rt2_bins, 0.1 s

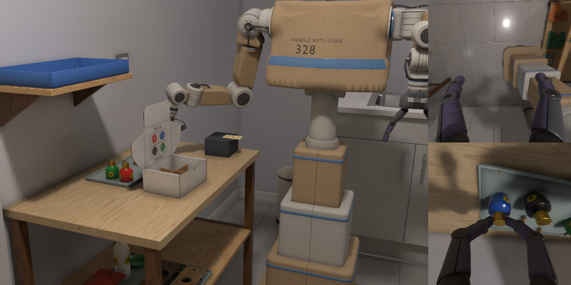R 176 -626 70, 3 -40 -91, 100 8 0, 16, tips 0 -17 145, 0 15 146. L 279 300 217, 0 0 -100, 0 -100 0, 126, tips 0 75 146, 0 -74 147. Base. Camera 1704 235 574, -89 -36 -27, -37 93 0

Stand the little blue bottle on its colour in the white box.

0 128 128 133 128 128 128 253 128 128 128 128 128 128 128 128 128 128 128 128 0 128 128 128 128 128 128 128 128 128
